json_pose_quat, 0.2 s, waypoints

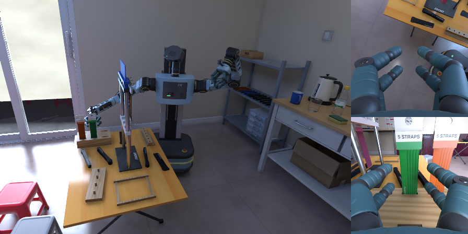R 335 -605 605, 96 27 3, 27 -96 0, 53, tips 18 -34 131, 19 35 131, -19 34 131, -19 -34 131. L 488 223 972, 33 -44 -84, -80 -60 0, 22, tips 19 19 131, 19 -19 131, -19 -20 131, -19 19 130. Base. Camera 1759 -159 1303, -91 10 -40, 8 99 6
{"right": {"position": [0.335, -0.605, 0.605], "rotation": [0.100, -0.689, -0.094, -0.711], "gripper": 0.053, "thumb": [0.018, -0.034, 0.131], "index": [0.019, 0.035, 0.131], "middle": [-0.019, 0.034, 0.131], "ring": [-0.019, -0.034, 0.131]}, "left": {"position": [0.488, 0.223, 0.972], "rotation": [0.128, 0.858, -0.428, 0.255], "gripper": 0.022, "thumb": [0.019, 0.019, 0.131], "index": [0.019, -0.019, 0.131], "middle": [-0.019, -0.020, 0.131], "ring": [-0.019, 0.019, 0.130]}, "base": [0.000, 0.000, 0.000]}

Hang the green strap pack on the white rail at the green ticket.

{"right": {"position": [0.340, -0.604, 0.605], "rotation": [0.100, -0.690, -0.093, -0.711]}, "left": {"position": [0.488, 0.222, 0.972], "rotation": [0.129, 0.857, -0.428, 0.256], "gripper": 0.023, "thumb": [0.019, 0.020, 0.130], "index": [0.019, -0.020, 0.131]}}
